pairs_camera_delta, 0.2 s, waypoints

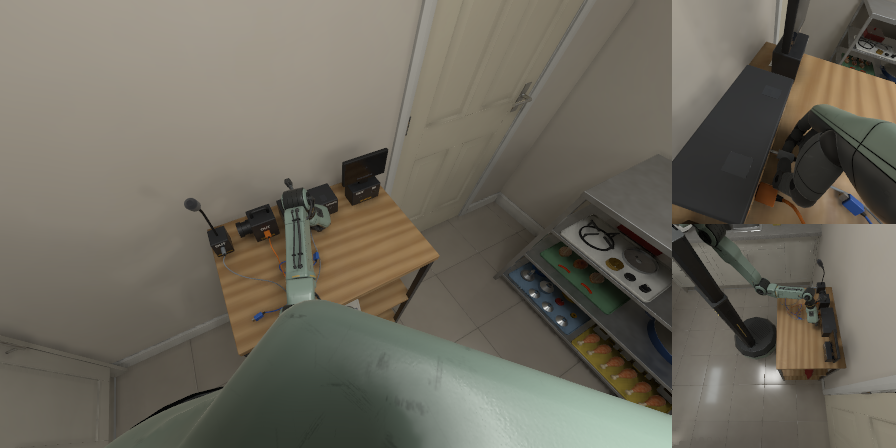R -106 0 1005, -42 40 82, 88 -7 48, 0, tips 22 43 127, 25 69 130, 8 53 77, -14 50 69. Base. Head -71 53. Camera 1694, 0 -60 -80

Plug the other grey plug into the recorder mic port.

position x=-3 y=-4 z=+2 rotation rx=-0.5 ry=+1.6 rz=+1.3 grip=+1 thumb thumb_x=+2 thumb_y=+15 thumb_z=-8 index index_x=+3 index_y=-15 index_z=-8 middle middle_x=+0 middle_y=+1 middle_z=+0 ring ring_x=+0 ring_y=+1 ring_z=-1 | base forward=+0 left=+0 turn_left=+0.0
